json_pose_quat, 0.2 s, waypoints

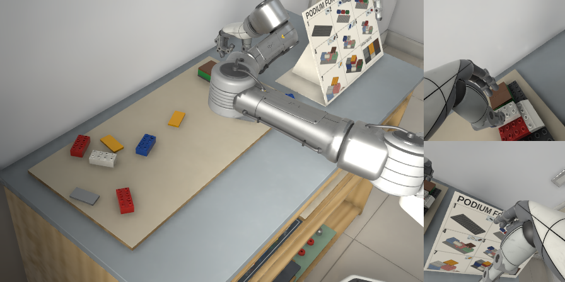R 610 -177 299, 0 0 -100, 100 0 0, 104, tips 9 -10 133, 25 112 135, 7 113 135, -11 113 131. L 782 128 113, 5 -2 -100, -95 -30 -4, 44, tips 15 -26 134, 26 -88 135, 7 -84 136, -11 -43 73. Base. Camera -295 985 979, 60 -45 -66, -54 -84 9
{"right": {"position": [0.610, -0.177, 0.299], "rotation": [0.001, -0.707, -0.707, 0.001], "gripper": 0.104, "thumb": [0.009, -0.010, 0.133], "index": [0.025, 0.112, 0.135], "middle": [0.007, 0.113, 0.135], "ring": [-0.011, 0.113, 0.131]}, "left": {"position": [0.782, 0.128, 0.113], "rotation": [0.007, -0.805, 0.592, -0.026], "gripper": 0.044, "thumb": [0.015, -0.026, 0.134], "index": [0.026, -0.088, 0.135], "middle": [0.007, -0.084, 0.136], "ring": [-0.011, -0.043, 0.073]}, "base": [0.000, 0.000, 0.000]}

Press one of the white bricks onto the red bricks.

{"right": {"position": [0.610, -0.178, 0.298], "rotation": [0.000, -0.707, -0.707, 0.000]}, "left": {"position": [0.782, 0.128, 0.112], "rotation": [0.004, -0.806, 0.591, -0.025], "gripper": 0.037, "thumb": [0.027, -0.092, 0.112], "index": [0.029, -0.145, 0.114], "middle": [0.005, -0.143, 0.127], "ring": [-0.016, -0.098, 0.124]}}
